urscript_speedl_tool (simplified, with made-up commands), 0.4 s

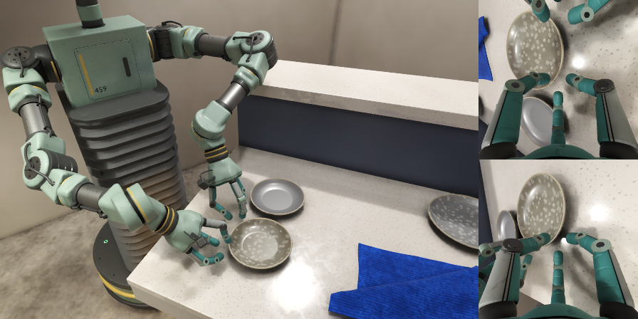R -67 610 501, 65 74 19, -71 67 -21, 30, tips 0 -23 146, 20 11 147, -20 11 147. L -26 607 607, 30 85 -44, -95 26 -14, 30, tips 0 23 146, 20 -12 147, -20 -12 147. Camera 653, -2 58 81, 100 3 0

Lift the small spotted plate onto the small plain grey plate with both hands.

right: speedl(in_tool([0.002, -0.002, 0.051, 0.00, 0.00, 0.00]), a=5)
right: rq_move(201)
right: set_thumb([0.000, 0.000, 0.000])
right: set_index([0.000, 0.000, 0.000])
right: set_middle([0.000, 0.000, 0.000])
left: speedl(in_tool([0.001, -0.002, 0.048, 0.00, 0.00, 0.00]), a=5)
left: rq_move(201)
left: set_thumb([0.000, 0.000, 0.000])
left: set_index([0.000, 0.000, 0.000])
left: set_middle([0.000, 0.000, 0.000])
